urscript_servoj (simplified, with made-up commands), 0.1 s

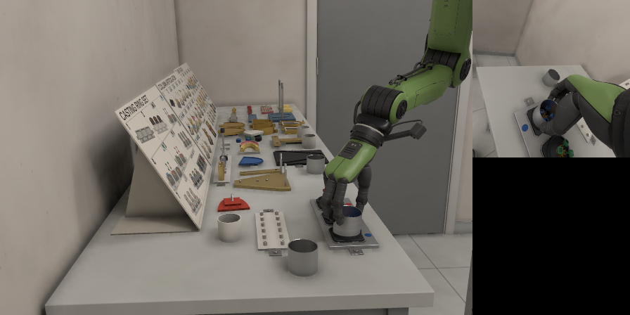R joints -25 11 111 -50 13, 339 -221 59, -1 -3 -100, 99 -10 -1, 46, tips 15 15 124, 24 77 125, 6 76 125, -10 43 56. Torso joints 928. Base. Camera 985 229 406, -61 -74 -28, -76 65 -4
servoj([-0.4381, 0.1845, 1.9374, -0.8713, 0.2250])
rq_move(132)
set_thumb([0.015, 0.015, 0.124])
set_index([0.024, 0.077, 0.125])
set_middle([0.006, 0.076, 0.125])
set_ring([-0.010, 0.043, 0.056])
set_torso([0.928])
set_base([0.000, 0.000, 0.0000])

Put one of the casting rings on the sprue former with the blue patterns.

servoj([-0.4444, 0.1981, 1.9245, -0.8504, 0.3232])
rq_move(171)
set_thumb([0.016, 0.024, 0.123])
set_index([0.023, 0.072, 0.125])
set_middle([0.006, 0.073, 0.124])
set_ring([-0.010, 0.042, 0.057])
set_base([0.000, 0.000, -0.0002])
